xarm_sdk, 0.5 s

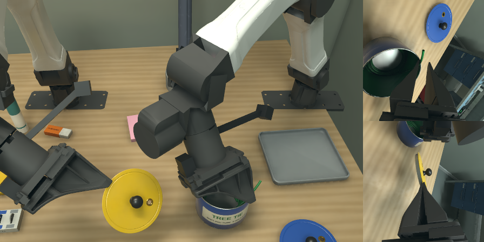R 409 -128 999, 23 70 -67, 57 46 68, 0. L 395 103 937, 46 33 -83, 75 35 56, 18. Camera 716 -9 1442, -70 0 -71, 0 100 0
right.set_servo_cartesian([409.4, -127.7, 999.5, 134.6, -16.9, 145.7])
right.set_gripper_position(4)
left.set_servo_cartesian([395.1, 103.2, 936.9, 146.1, -5.0, 118.5])
left.set_gripper_position(208)

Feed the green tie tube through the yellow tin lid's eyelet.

right.set_servo_cartesian([409.4, -127.8, 999.3, 134.6, -16.9, 145.7])
right.set_gripper_position(0)
left.set_servo_cartesian([397.0, 103.9, 938.5, 146.4, -7.1, 115.4])
left.set_gripper_position(0)
